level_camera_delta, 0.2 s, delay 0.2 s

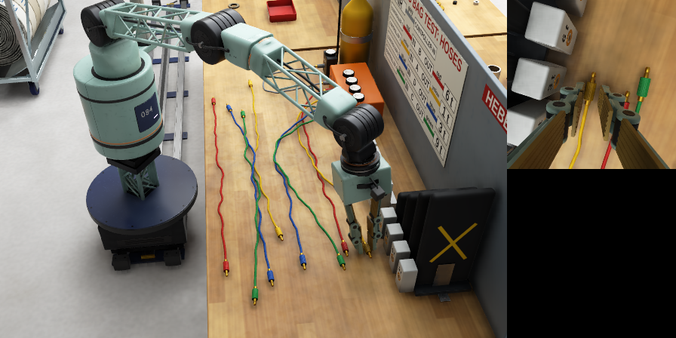R 238 1065 949, 12 99 -11, -97 9 -24, 22. Base. Camera 1895, -3 65 76, 100 4 0

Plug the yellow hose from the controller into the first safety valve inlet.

R497501499498501504500 B500500500
